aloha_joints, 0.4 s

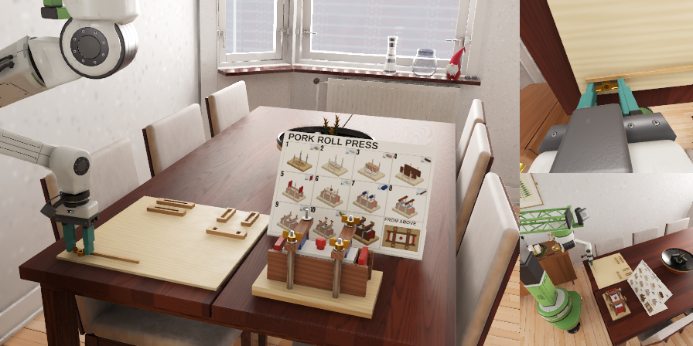R joints -122 72 129 106 -58 -61 -18, 449 281 32, 0 0 -100, 33 -94 0, 41. Torso joints 520. Base. Camera -343 -820 694, 77 54 -33, 58 -82 2
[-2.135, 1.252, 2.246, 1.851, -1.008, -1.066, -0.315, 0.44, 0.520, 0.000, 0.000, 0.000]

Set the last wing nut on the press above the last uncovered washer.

[-2.134, 1.285, 2.210, 1.965, -1.006, -1.135, -0.400, 0.33, 0.521, 0.000, 0.000, 0.000]
